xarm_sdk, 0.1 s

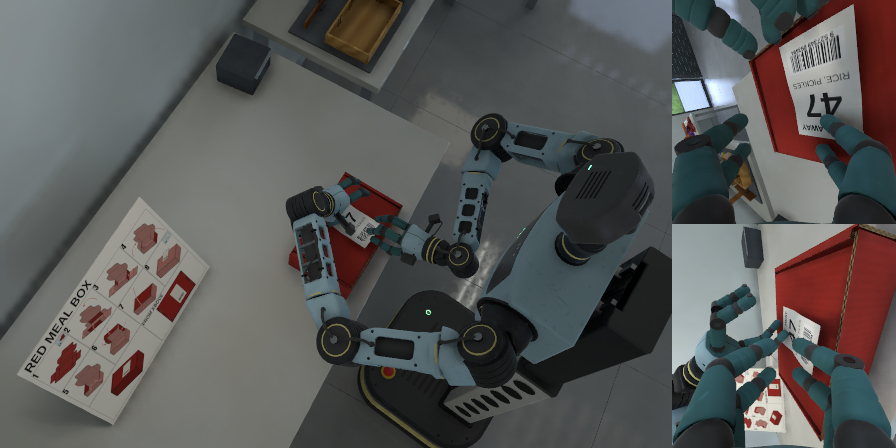R 381 25 135, 90 7 -42, -42 -3 -91, 17, tips 19 -16 131, 19 16 131, -19 17 131, -19 -17 131. L 482 2 126, -17 -64 -75, 20 72 -66, 74, tips 19 45 131, 19 -45 131, -19 -46 131, -19 45 131. Base. Camera 258 648 1594, 13 -36 -92, -81 -58 11
right.set_servo_cartesian([381.3, 24.7, 135.4, -115.1, 0.2, -85.4])
right.set_gripper_position(127)
right.move_thumb(18.6, -16.4, 130.9)
right.move_index(18.6, 16.4, 130.9)
right.move_middle(-18.6, 17.0, 131.0)
right.move_ring(-18.6, -16.8, 131.1)
left.set_servo_cartesian([482.0, 1.6, 126.1, -138.5, 0.3, 164.6])
left.set_gripper_position(565)
left.move_thumb(18.5, 45.2, 131.0)
left.move_index(18.6, -45.3, 131.1)
left.move_middle(-18.6, -45.7, 131.3)
left.move_ring(-18.6, 44.8, 130.9)
base.move(0.0, 0.0, 0.0)

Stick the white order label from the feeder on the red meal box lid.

right.set_servo_cartesian([385.8, 25.6, 133.1, -115.3, 0.1, -85.4])
right.move_thumb(18.5, -16.2, 130.8)
right.move_index(18.6, 15.9, 130.8)
right.move_middle(-18.6, 16.5, 130.5)
right.move_ring(-18.6, -16.3, 131.2)
left.set_servo_cartesian([482.5, 4.0, 115.9, -137.9, -0.1, 164.5])
left.set_gripper_position(689)
left.move_thumb(17.5, 61.2, 128.0)
left.move_index(18.6, -45.1, 130.7)
left.move_middle(-18.6, -45.2, 130.9)
left.move_ring(-18.6, 63.0, 128.2)
base.move(0.2, 0.1, 0.0)
